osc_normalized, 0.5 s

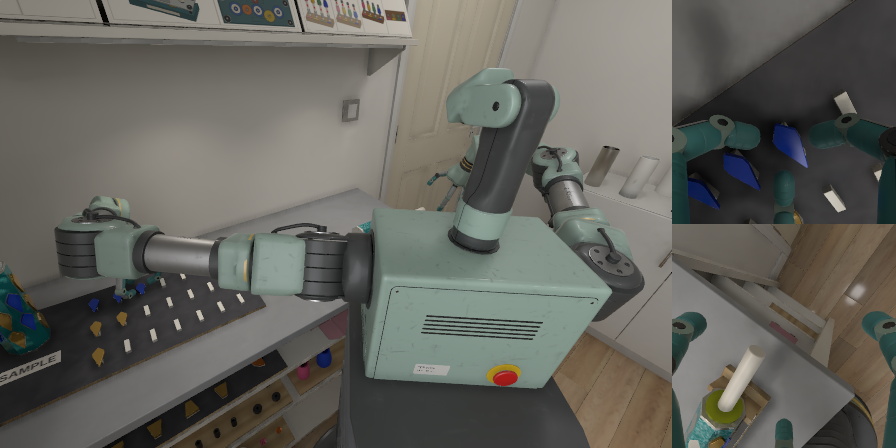R 725 -207 137, 29 24 -93, -71 -59 -37, 138, tips 0 -77 146, 67 38 146, -67 39 147. L 273 736 24, 0 0 -100, 57 -82 0, 43, tips 0 30 132, 25 -15 132, -26 -15 133. Base. Camera -335 196 659, 84 0 -54, 3 -100 5

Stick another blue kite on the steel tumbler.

[0.000, 0.000, 0.000, 0.000, 0.000, 0.000, -0.95, 0.000, 0.000, 0.000, 0.000, 0.000, 0.000, 0.000, 0.000, 0.000, 0.000, -0.007, -0.015, 0.000, 0.000, 0.000, 0.46, 0.000, -0.014, 0.001, -0.024, 0.019, 0.001, 0.024, 0.010, 0.001, 0.000, 0.000, 0.000]
